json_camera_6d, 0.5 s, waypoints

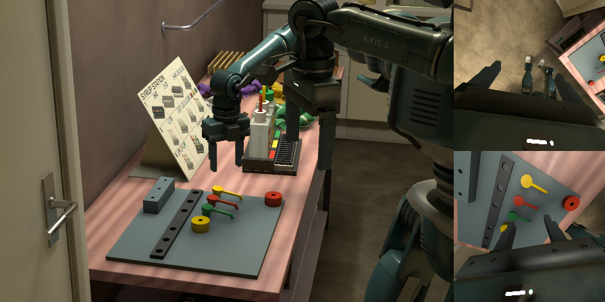R -2 32 1839, 0 92 39, 90 -17 41, 58. L 128 -6 1166, 0 92 39, -33 -37 87, 110. Base. Camera 884, 0 -92 -39
{"right": {"position": [-0.002, 0.032, 1.839], "rotation": [-0.442, -0.350, 0.826, 0.897, -0.174, 0.406], "gripper": 0.058}, "left": {"position": [0.128, -0.006, 1.166], "rotation": [-0.945, 0.123, -0.302, -0.326, -0.367, 0.871], "gripper": 0.110}, "base": [0.000, 0.000, 0.000]}

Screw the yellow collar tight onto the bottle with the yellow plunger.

{"right": {"position": [-0.064, 0.143, 1.776], "rotation": [-0.711, -0.275, 0.647, 0.703, -0.275, 0.656], "gripper": 0.058}, "left": {"position": [0.128, -0.005, 1.166], "rotation": [-0.945, 0.124, -0.302, -0.326, -0.367, 0.871], "gripper": 0.110}, "base": [0.000, 0.000, 0.000]}
